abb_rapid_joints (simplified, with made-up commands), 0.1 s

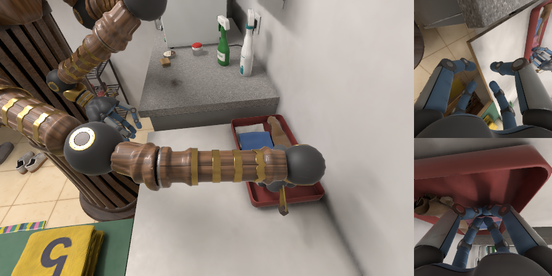R joints 11 77 -75 33 102 -87 -135, 875 -42 854, -17 49 -85, -86 34 37, 9, tips 0 -15 178, 12 -4 177, -1 14 178, -12 3 177. L joints -20 106 -122 145 66 -101 36, 344 -51 885, 67 6 -74, 46 75 48, 53, tips 0 36 179, 36 0 179, 0 -37 179, -36 0 179. Torso joints 240. Base. Camera 834 -444 1419, -26 62 -74, 94 33 -5
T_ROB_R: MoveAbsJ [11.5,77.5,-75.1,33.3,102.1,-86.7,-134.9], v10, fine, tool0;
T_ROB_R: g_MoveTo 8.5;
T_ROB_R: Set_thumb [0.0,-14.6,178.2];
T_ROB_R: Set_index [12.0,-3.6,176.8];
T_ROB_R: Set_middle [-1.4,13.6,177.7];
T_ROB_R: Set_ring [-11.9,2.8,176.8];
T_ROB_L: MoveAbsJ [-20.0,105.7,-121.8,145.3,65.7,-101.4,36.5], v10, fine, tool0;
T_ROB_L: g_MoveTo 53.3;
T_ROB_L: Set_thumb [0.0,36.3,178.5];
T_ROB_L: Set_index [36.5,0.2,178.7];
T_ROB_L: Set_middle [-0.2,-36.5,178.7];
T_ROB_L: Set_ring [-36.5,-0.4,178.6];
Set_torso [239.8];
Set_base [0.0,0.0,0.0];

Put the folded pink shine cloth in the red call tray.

T_ROB_R: MoveAbsJ [11.3,77.4,-75.2,33.0,101.8,-86.6,-135.0], v30, fine, tool0;
T_ROB_R: g_MoveTo 0.0;
T_ROB_R: Set_thumb [0.0,-5.7,173.3];
T_ROB_R: Set_index [2.0,0.4,170.8];
T_ROB_R: Set_middle [-0.4,1.5,170.8];
T_ROB_R: Set_ring [-1.9,-0.4,171.0];
T_ROB_L: g_MoveTo 53.1;
T_ROB_L: Set_thumb [0.0,36.4,178.5];
T_ROB_L: Set_index [36.6,0.3,178.7];
T_ROB_L: Set_middle [-0.2,-36.6,178.7];
T_ROB_L: Set_ring [-36.6,-0.4,178.5];
Set_base [0.1,0.0,0.0];
